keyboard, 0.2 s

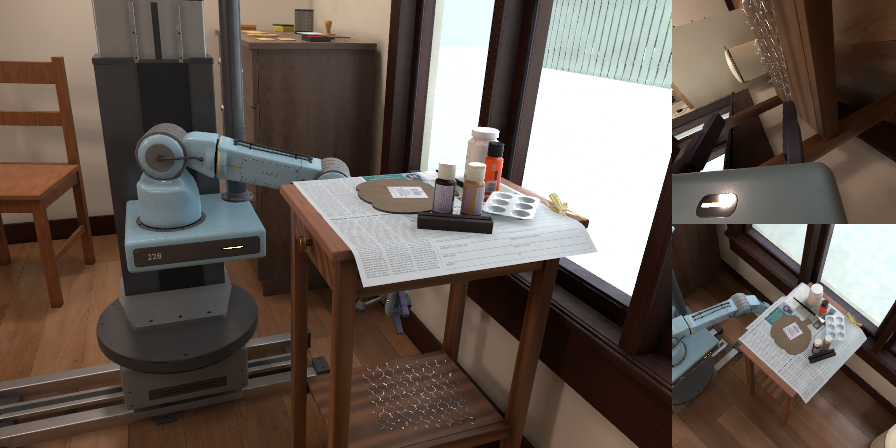R 189 770 1171, 12 42 -90, -6 91 42, 72. Base. Camera 833, 1 38 92, 100 -3 0

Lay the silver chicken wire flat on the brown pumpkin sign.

> d1 f9 s11 x40
